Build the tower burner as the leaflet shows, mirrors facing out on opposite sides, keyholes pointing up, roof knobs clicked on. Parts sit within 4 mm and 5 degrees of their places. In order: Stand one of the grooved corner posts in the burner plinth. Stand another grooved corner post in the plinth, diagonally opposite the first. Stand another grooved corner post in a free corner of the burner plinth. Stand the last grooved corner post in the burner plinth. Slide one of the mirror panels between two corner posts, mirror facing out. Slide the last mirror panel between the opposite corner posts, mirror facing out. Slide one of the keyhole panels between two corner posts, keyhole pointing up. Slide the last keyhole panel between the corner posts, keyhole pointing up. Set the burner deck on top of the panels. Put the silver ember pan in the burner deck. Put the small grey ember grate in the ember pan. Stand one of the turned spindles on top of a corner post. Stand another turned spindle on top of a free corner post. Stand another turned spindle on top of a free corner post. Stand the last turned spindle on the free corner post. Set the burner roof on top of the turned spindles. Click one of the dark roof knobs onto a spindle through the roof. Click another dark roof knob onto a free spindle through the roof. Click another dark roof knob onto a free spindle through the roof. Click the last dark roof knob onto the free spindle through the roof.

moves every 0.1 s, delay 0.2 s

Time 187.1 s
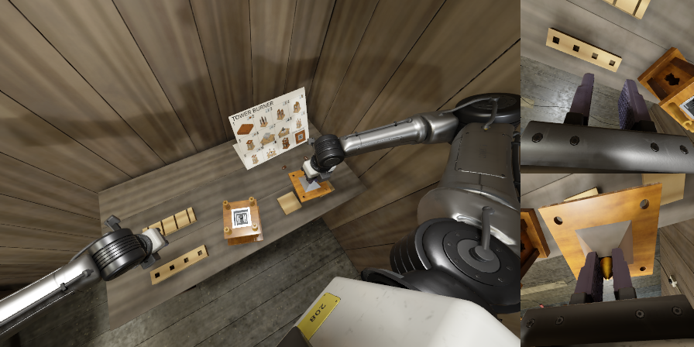C563 R548652317500600500595500533015e627577317 L424644258487598516577500563032e386561193 E460563

R457479481500504500500
R457479481500504500500
R456480480500504501500
R456481479500504501500
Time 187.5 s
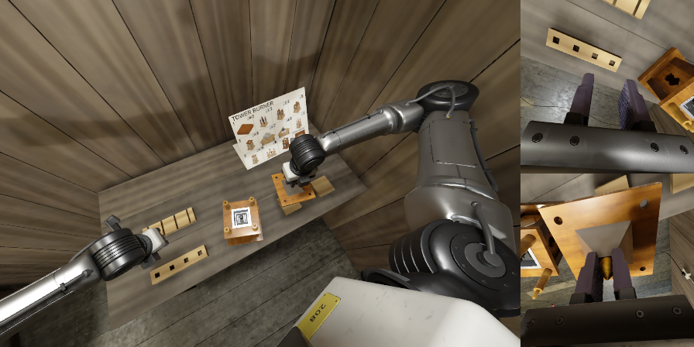C563 R529643309500600501596499527015e609578329 L424644258486598516577500563032e386561193 E460563

R456482478500504500500e443496517
R456483478500504500500e441494513
R455485478500504500500e439496508
R456487477499504500500e442497504
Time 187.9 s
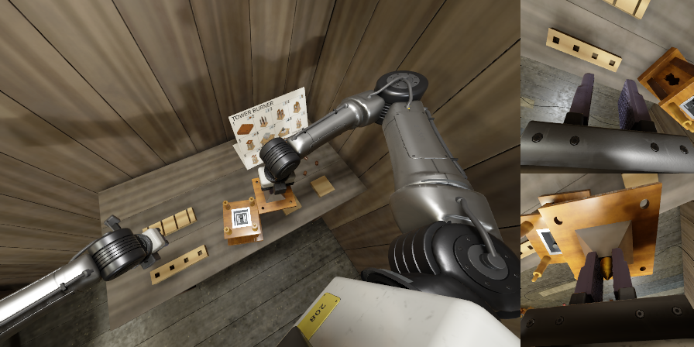C563 R511635300500600501598500521015e585578337 L424644258486598516577500563032e386561193 E460563

R457493477499503500500
R460500479500503501500
R468511482
R477518487
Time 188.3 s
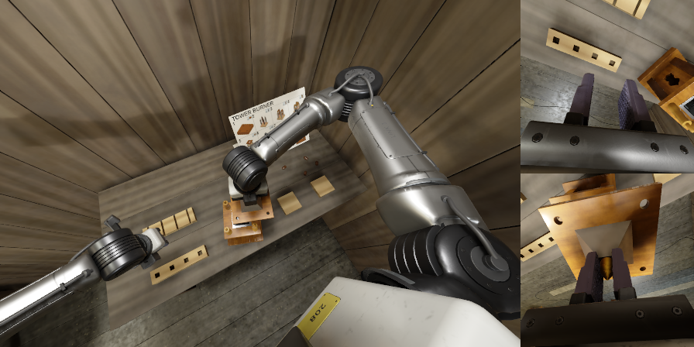C563 R494630291501600500599499516015e559577339 L424644258486598516577500563032e386561193 E460563

R487519493500501500500
R494515498
R499509500
hold
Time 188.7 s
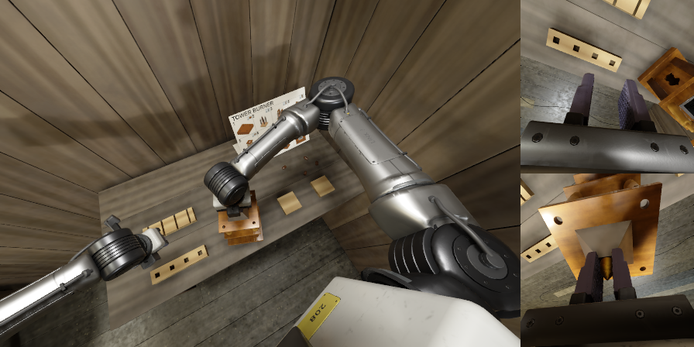C563 R483637285500600500599500513015e546582337 L424644258486598516577500563032e386561193 E460563

hold
R500499500
hold
R500501500500499500500
R500504501
R500505500500499500500
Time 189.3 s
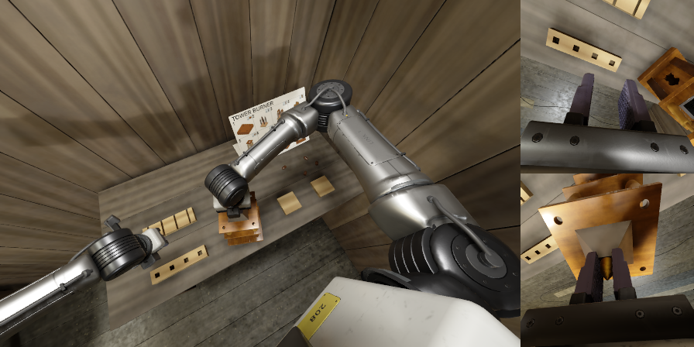C563 R483639285500600500599500513015e546584336 L424644258487598516577500563032e386561193 E460563

R500505500
R500505500
R500506500
R500506500
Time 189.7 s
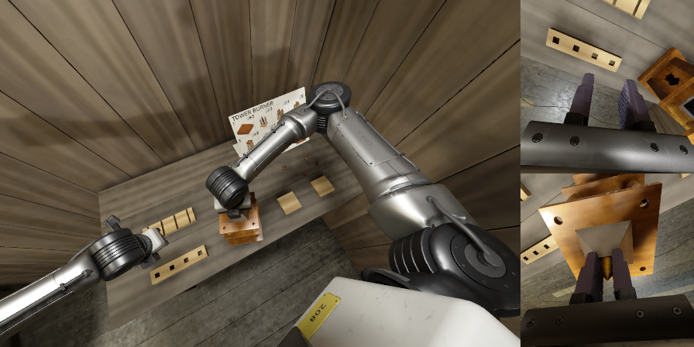C563 R483641285500600500599500515015e546585336 L424644258487598516577500563032e386561193 E460563

R500506500499500500500
R501506500
R500499500500500500500
hold
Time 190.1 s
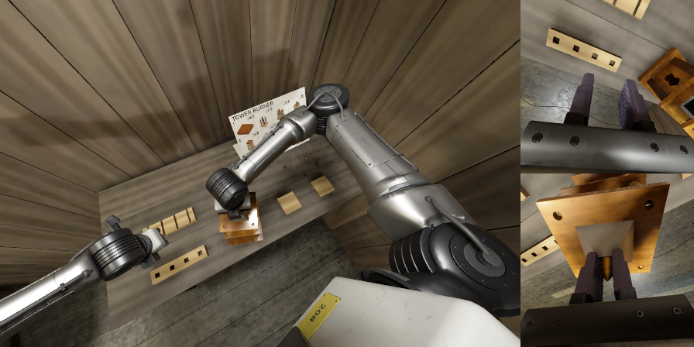C563 R483643285501600500599499515015e545586336 L424644258487598516577500563032e386561193 E460563

hold
hold
hold
hold
R500497500499500501500
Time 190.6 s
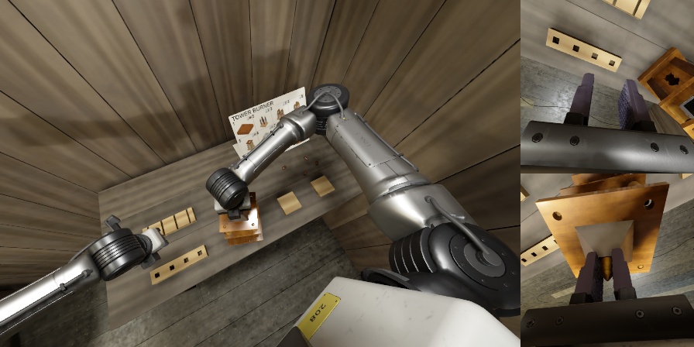C564 R479642285501600500599499515015e542585336 L421643258487598516577500563032e382560194 E460563

R500494500498499501500
R501492500495498500500
R500491499494497499500
R500493500494497500500
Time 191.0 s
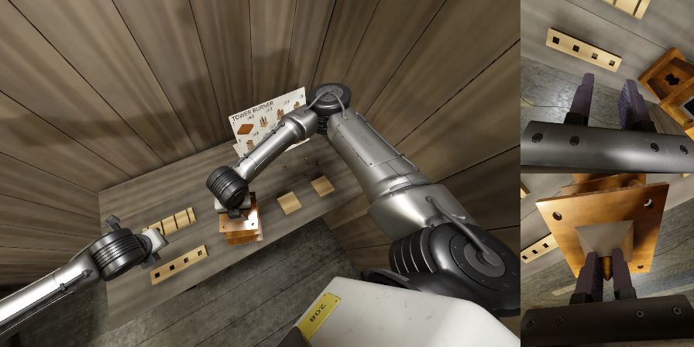C563 R483641285500600498599500516015e546586336 L424644258487598516577500563032e386561193 E460563

R501495501496497500500
hold
hold
hold
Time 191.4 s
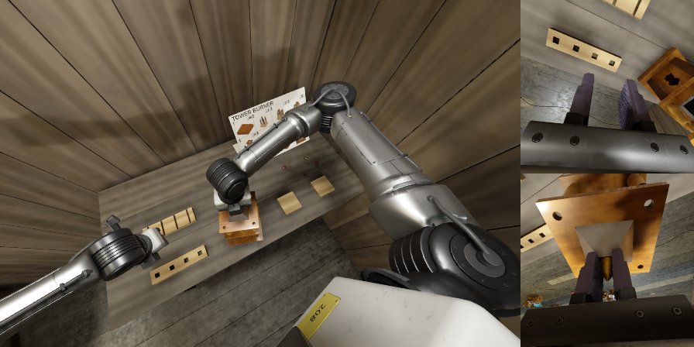C563 R483639285501600491598501520015e549585337 L424644258487598516577500563032e386561193 E460563

hold
R500500500499500500500
R501500500
R501500501500500500500
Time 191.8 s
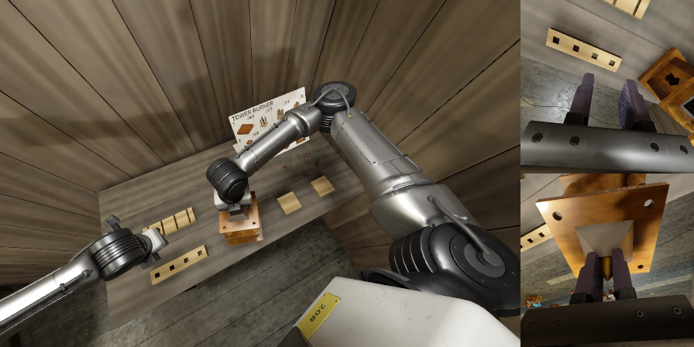C563 R483639285501600491598501520015e549585337 L424644258487598516577500563032e386561193 E460563

hold
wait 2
R500501500
R500504499
R500505499
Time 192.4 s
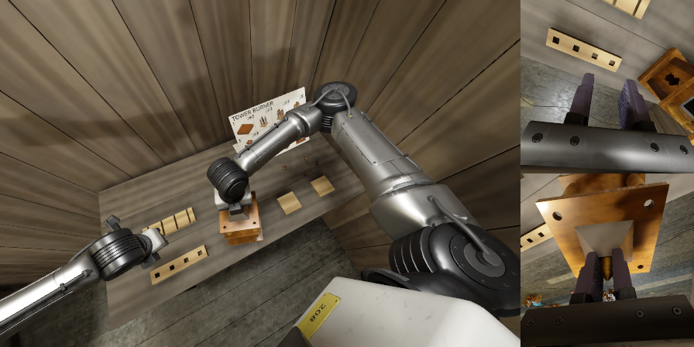C563 R483639285501600490598501520015e549585337 L424644258487598516577500563032e386561193 E460563

R500505500
R500505500
R500505500
R500505500
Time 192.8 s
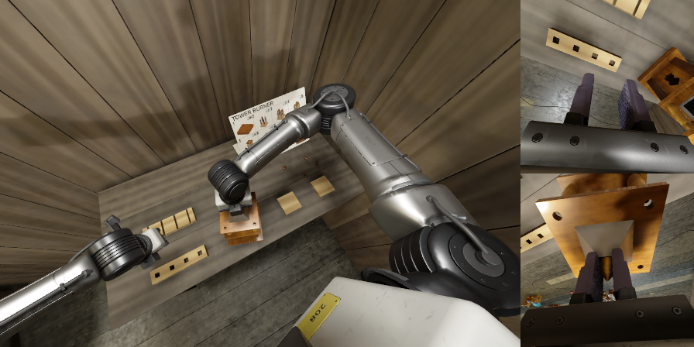C563 R483642285501600490598501520015e549586337 L424644258487598516577500563032e386561193 E460563

R500505500
R500505500
R500505500
R500505500
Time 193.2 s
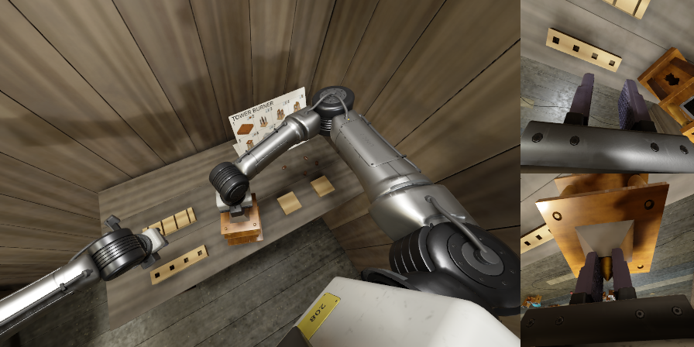C563 R483644285501600490598501520015e549588336 L424644258487598516577500563032e386561193 E460563

R500505500
hold
hold
hold
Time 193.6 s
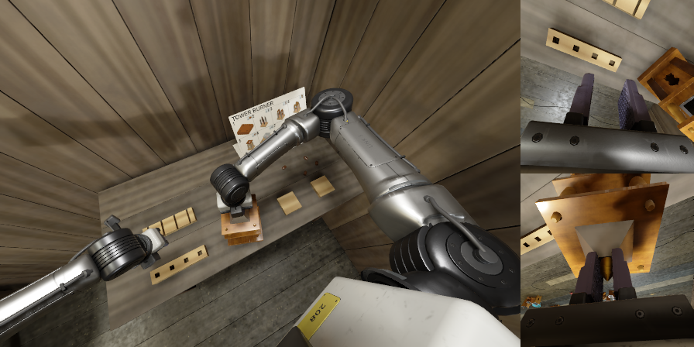C563 R483646285501600490598501520015e549589336 L424644258487598516577500563032e386561193 E460563

R500500500500500500514
hold
hold
hold
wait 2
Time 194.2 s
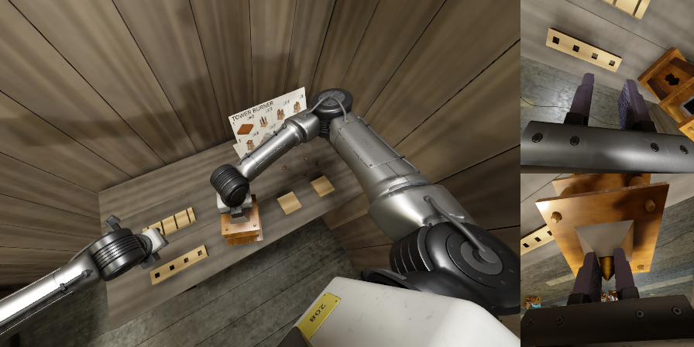C563 R483646285501600490598501520023e549589336 L424644258487598516577500563032e386561193 E460563

hold
hold
R500494500
R500486501
R501476502
